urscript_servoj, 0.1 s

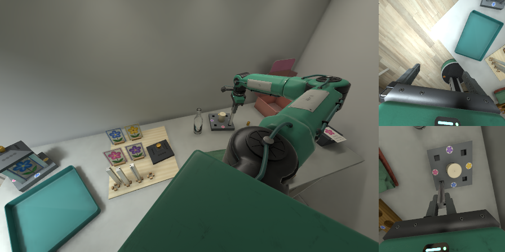R joints 91 111 -108 81 -88 73 -64, 248 -826 162, 0 -1 -100, 57 -82 1, 18. L joints 124 56 -111 92 109 -98 34, 591 382 463, 0 0 -100, 0 -100 0, 110. Torso joints 727. Base. Head -57 44. Camera 98 -70 722, 39 -60 -70, -84 -55 0
servoj([1.5931, 1.9300, -1.8894, 1.4171, -1.5360, 1.2694, -1.1183]) # right
rq_move(214) # right
servoj([2.1701, 0.9742, -1.9367, 1.5992, 1.9016, -1.7017, 0.5865]) # left
rq_move(0) # left
set_torso([0.727])
set_base([0.000, 0.000, 0.0000])
set_head([-0.9927, 0.7753])

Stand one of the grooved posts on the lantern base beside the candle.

servoj([1.5901, 1.9263, -1.9027, 1.4158, -1.5318, 1.2532, -1.1171]) # right
rq_move(254) # right
set_base([0.000, 0.000, -0.0002])
